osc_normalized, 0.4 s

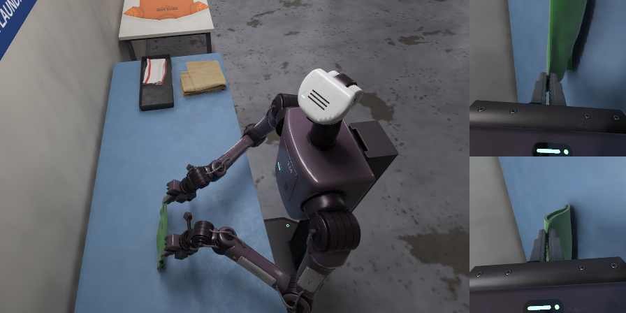R 561 -107 120, 72 -1 -70, -70 1 -72, 4. L 566 108 119, 72 -1 -69, -69 1 -72, 5. Base. Camera 357 445 1105, -8 -60 -80, -99 14 0

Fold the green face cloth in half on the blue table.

[-0.136, 0.003, -0.012, 0.000, 0.000, 0.000, 1.00, -0.138, 0.009, -0.016, 0.000, 0.000, 0.000, 0.93, 0.000, 0.000, 0.000]
